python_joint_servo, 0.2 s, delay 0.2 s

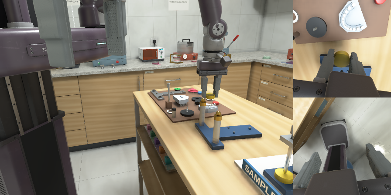R joints -8 7 7 136 0 30 8, 316 -151 1165, 0 0 -100, 0 -100 0, 94. L joints 26 41 33 91 -1 16 88, 397 355 962, 0 0 -100, 92 40 0, 32. Torso joints 881. Base. Camera 489 -351 1187, -42 85 -33, 90 44 -3
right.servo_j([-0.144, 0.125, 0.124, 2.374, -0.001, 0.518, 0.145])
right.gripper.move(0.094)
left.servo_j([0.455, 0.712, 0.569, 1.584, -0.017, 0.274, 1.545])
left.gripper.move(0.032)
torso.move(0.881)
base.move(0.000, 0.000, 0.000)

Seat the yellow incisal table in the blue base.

right.servo_j([-0.143, 0.125, 0.124, 2.374, 0.000, 0.518, 0.143])
left.servo_j([0.345, 0.870, 0.493, 1.394, -0.007, 0.377, 1.338])
left.gripper.move(0.022)
